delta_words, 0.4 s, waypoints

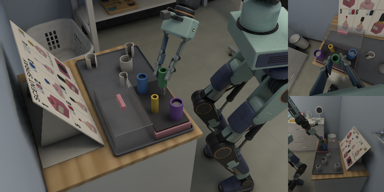R 43 659 793, -34 81 -48, -82 -1 57, 28. Camera 803, -2 69 72, 100 3 0

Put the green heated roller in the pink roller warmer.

R down 31 away 1 tipnear 1 close 6
